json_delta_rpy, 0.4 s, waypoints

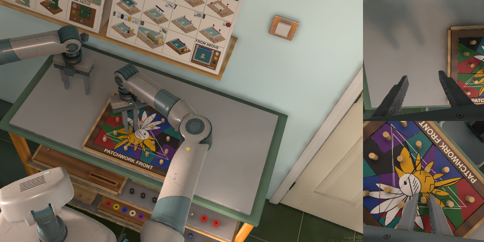R 618 44 48, -15 -12 -98, -63 77 0, 23. L 640 271 149, 0 0 -100, 10 -99 0, 70. Base. Camera -192 -312 1451, 54 11 -83, 34 -93 10

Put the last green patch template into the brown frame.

{"right": {"position": {"x": 3.6, "y": -36.9, "z": 38.6}, "rotation": {"roll": 1.0, "pitch": -1.3, "yaw": -6.5}}, "base": {"forward": -0.1, "left": 0.4, "turn_left": 0.0}}
